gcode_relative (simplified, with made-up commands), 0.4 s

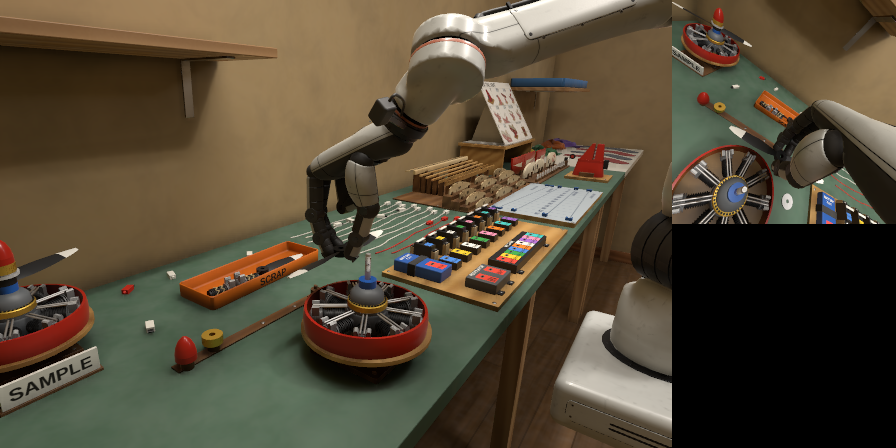R 476 336 114, 1 0 -100, 100 -1 1, 14, tips 22 47 176, 34 82 179, 9 84 178, -15 61 80, -31 59 72. Base. Camera 111 821 334, 59 -76 -29, -79 -62 1

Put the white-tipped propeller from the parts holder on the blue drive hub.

G91 G1 X-59.2 Y25.4 Z45.1 A-0.2 B0.0 C-0.1 S0.1
